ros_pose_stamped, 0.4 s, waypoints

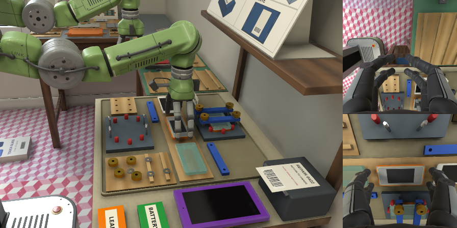R 606 -120 44, 0 -1 -100, 0 100 -1, 126, tips 18 -72 147, 18 72 147, -18 72 147, -18 -72 147. L 500 220 121, 1 0 -100, 100 -4 1, 21, tips 19 19 147, 18 -18 146, -18 -18 146, -18 18 146. Base. Camera 409 -824 512, 21 83 -52, 98 -21 5
right_pose: {position: {x: 0.6061, y: -0.1200, z: 0.0438}, orientation: {x: -0.002, y: -1.000, z: 0.005, w: 0.002}}
right_gripper: {position: 0.1261}
right_thumb: {thumb_x: 0.0184, thumb_y: -0.0722, thumb_z: 0.1468}
right_index: {index_x: 0.0184, index_y: 0.0719, index_z: 0.1469}
right_middle: {middle_x: -0.0184, middle_y: 0.0719, middle_z: 0.1469}
right_ring: {ring_x: -0.0184, ring_y: -0.0719, ring_z: 0.1469}
left_pose: {position: {x: 0.4997, y: 0.2197, z: 0.1208}, orientation: {x: 0.721, y: 0.693, z: 0.001, w: 0.003}}
left_gripper: {position: 0.0207}
left_thumb: {thumb_x: 0.0189, thumb_y: 0.0188, thumb_z: 0.1466}
left_index: {index_x: 0.0184, index_y: -0.0179, index_z: 0.1463}
left_middle: {middle_x: -0.0184, middle_y: -0.0183, middle_z: 0.1463}
left_ring: {ring_x: -0.0184, ring_y: 0.0181, ring_z: 0.1461}
base: {forward: 0.0000, left: 0.0000, turn_left: 0.000}

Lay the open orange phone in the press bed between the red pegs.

right_pose: {position: {x: 0.6069, y: -0.1177, z: 0.0424}, orientation: {x: -0.001, y: -1.000, z: 0.002, w: -0.001}}
right_thumb: {thumb_x: 0.0184, thumb_y: -0.0724, thumb_z: 0.1467}
right_index: {index_x: 0.0184, index_y: 0.0722, index_z: 0.1468}
right_middle: {middle_x: -0.0184, middle_y: 0.0722, middle_z: 0.1468}
right_ring: {ring_x: -0.0184, ring_y: -0.0722, ring_z: 0.1468}
left_pose: {position: {x: 0.4995, y: 0.2184, z: 0.1209}, orientation: {x: 0.721, y: 0.693, z: 0.003, w: 0.002}}
left_thumb: {thumb_x: 0.0189, thumb_y: 0.0189, thumb_z: 0.1466}
left_index: {index_x: 0.0184, index_y: -0.0182, index_z: 0.1464}
left_middle: {middle_x: -0.0184, middle_y: -0.0179, middle_z: 0.1464}
left_ring: {ring_x: -0.0184, ring_y: 0.0184, ring_z: 0.1461}
